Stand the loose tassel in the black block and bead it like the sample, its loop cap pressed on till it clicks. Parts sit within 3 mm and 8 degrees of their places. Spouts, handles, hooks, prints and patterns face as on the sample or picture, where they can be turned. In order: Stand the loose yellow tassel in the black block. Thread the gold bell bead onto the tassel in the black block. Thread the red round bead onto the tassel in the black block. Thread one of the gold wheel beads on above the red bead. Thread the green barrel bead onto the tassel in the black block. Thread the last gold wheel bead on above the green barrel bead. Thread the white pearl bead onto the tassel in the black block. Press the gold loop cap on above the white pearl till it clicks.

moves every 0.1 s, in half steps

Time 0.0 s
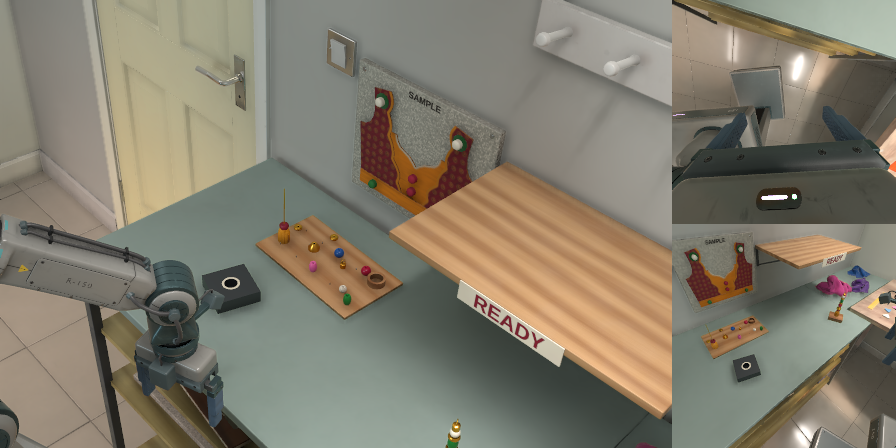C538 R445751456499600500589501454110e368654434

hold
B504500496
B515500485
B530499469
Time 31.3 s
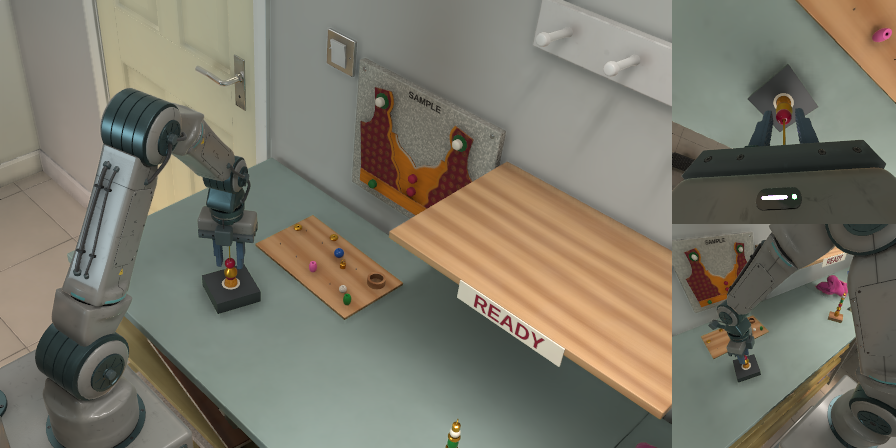C538 R450785576500600501599500487032e428665516

R510494541500512500500
R520492561500518500500
R545498569500524500500
R568506569500528500500
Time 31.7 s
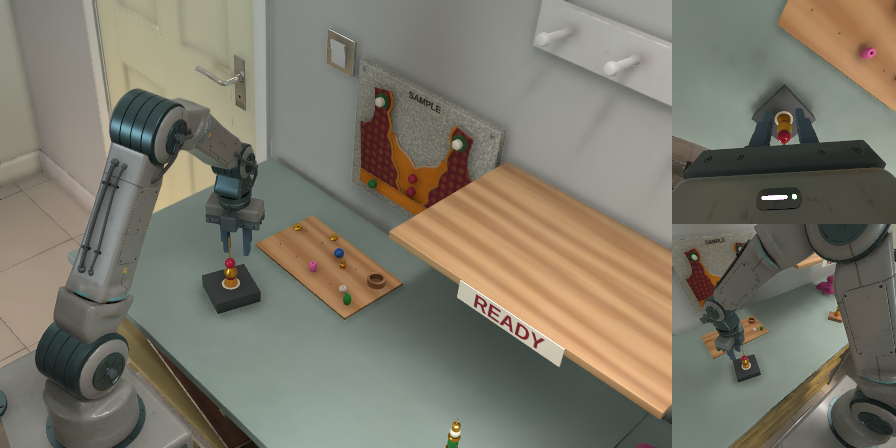C538 R454784587500600500597500476032e430669523

R587514564500528500500
R593514562500528500500
R593516559500528500500
R591516560502528499500
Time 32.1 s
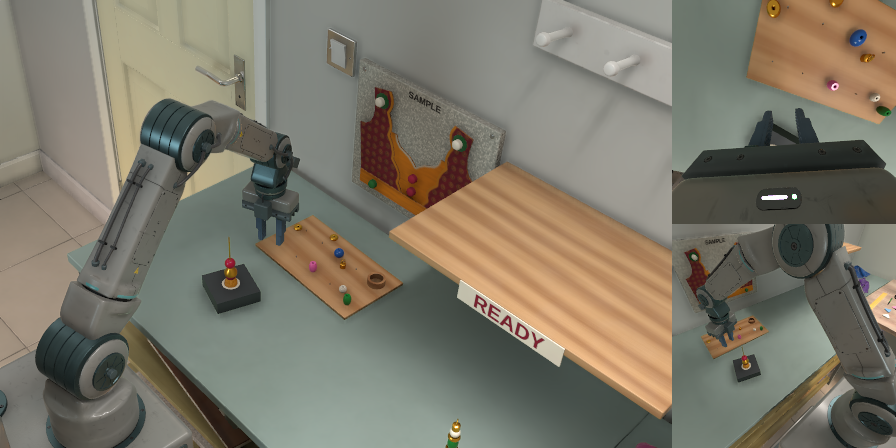C538 R471787600500600499590500457032e439680533

R591516560502528499500
R591516560502530499500
R593516559502530499500
R590518559502528499500
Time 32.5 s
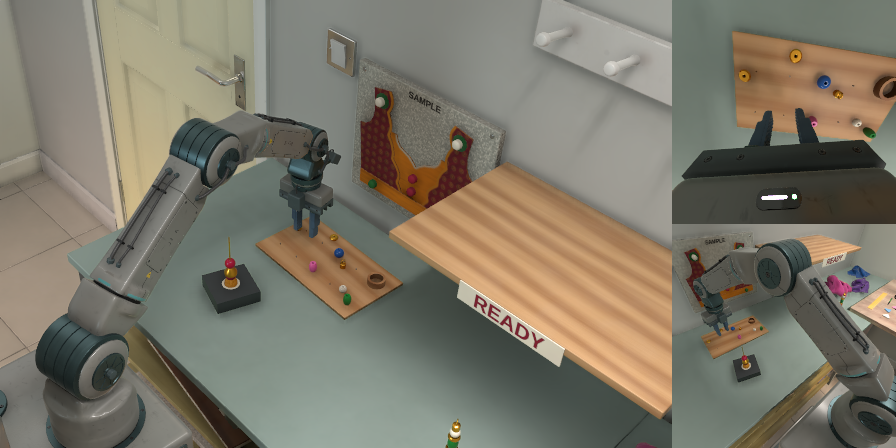C538 R490791612500600500580500439032e448696543

R577522551502524499500
R559528542502520499500
R539524530502514499500
R523518520502510499500
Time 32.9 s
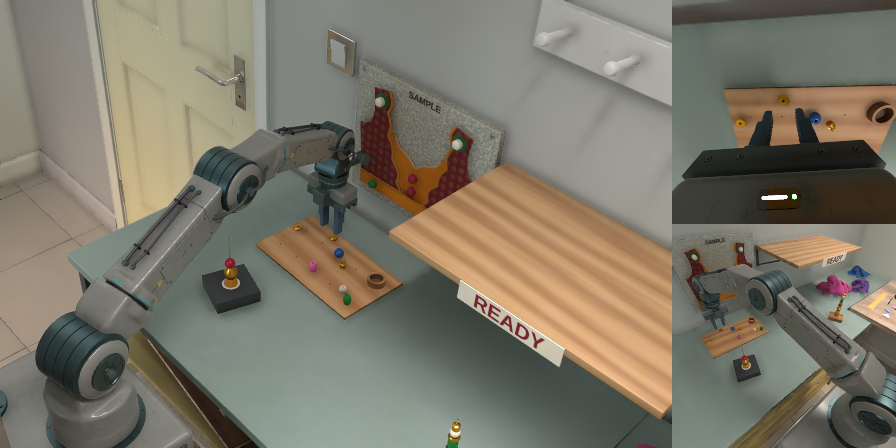C538 R502796621500600500570500429032e454714551

R512510508
hold
hold
hold
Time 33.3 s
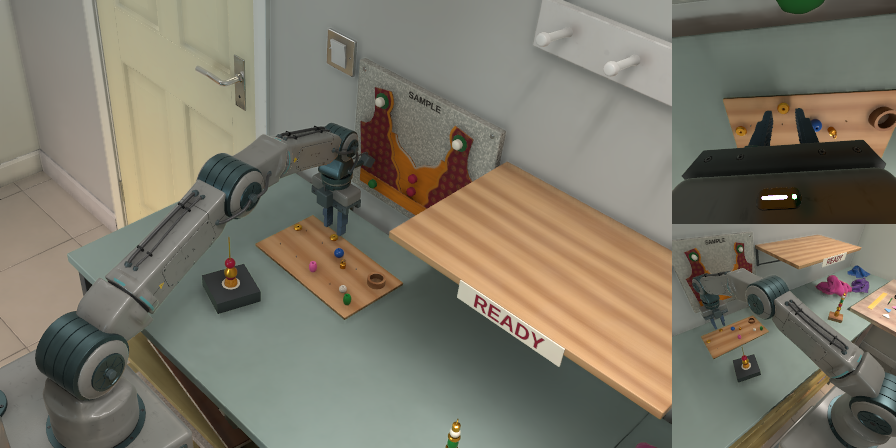C538 R504797622500600500568500427032e455717552

R498506501
R498514501
R500524500
R500528500
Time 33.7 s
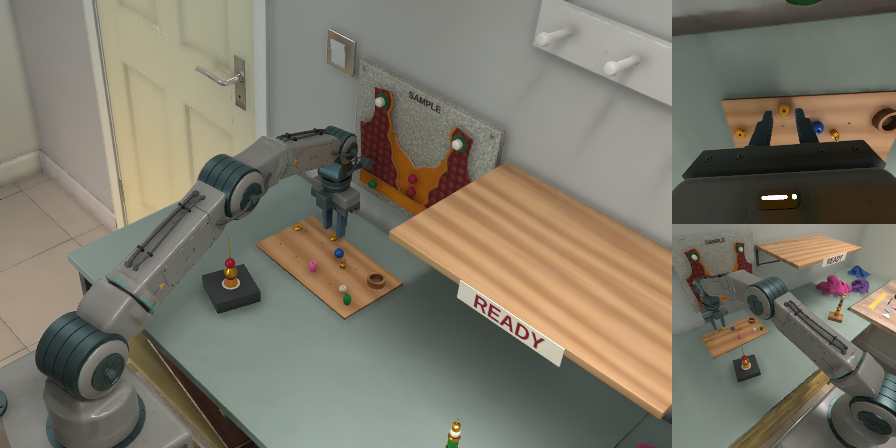C538 R503800622500600500569500427032e455718552

R500526500
R500520500
R500512500
hold
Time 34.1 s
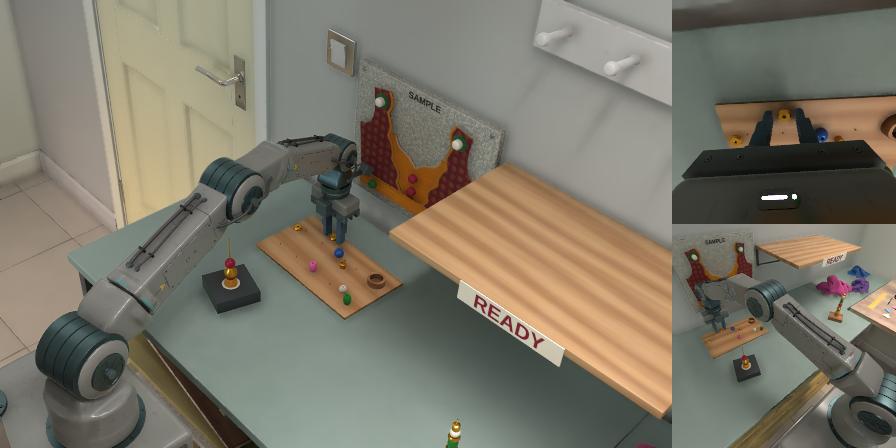C538 R503804622500600500569500427032e456720552

hold
hold
R500498500500500500468
hold
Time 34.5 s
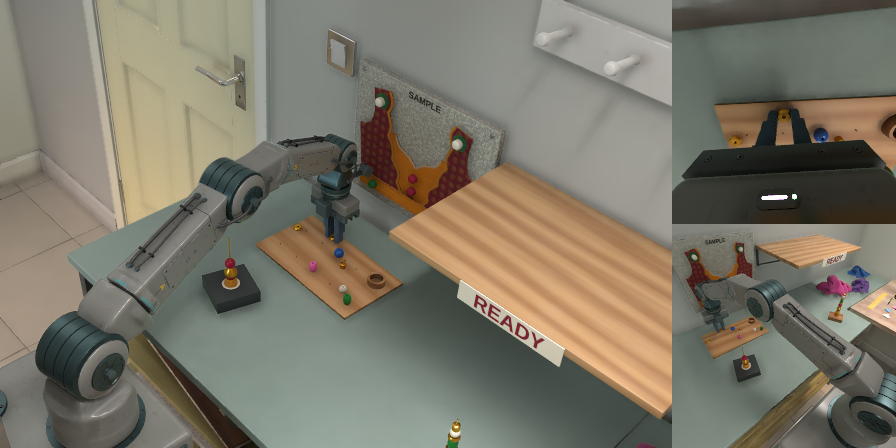C538 R503804622500600500569500427019e456720552

hold
hold
R502494499
R502484499
R499466498
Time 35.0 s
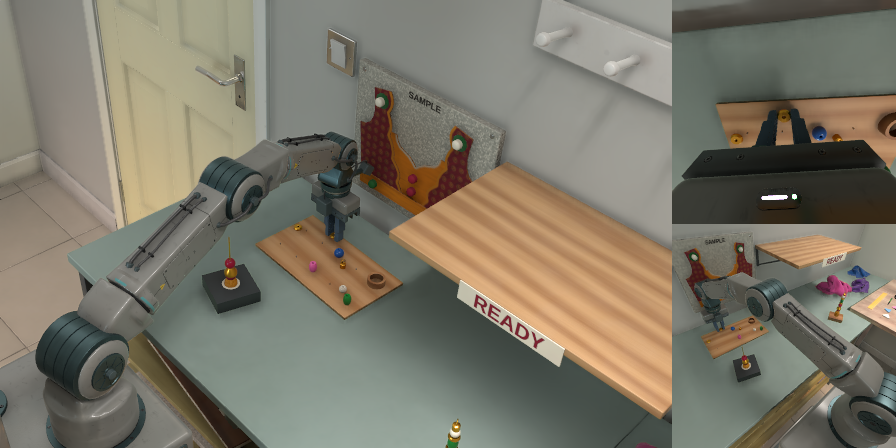C538 R504802622500600500569500427019e455719552

R495448497
R480434485
R461430467
R442432449
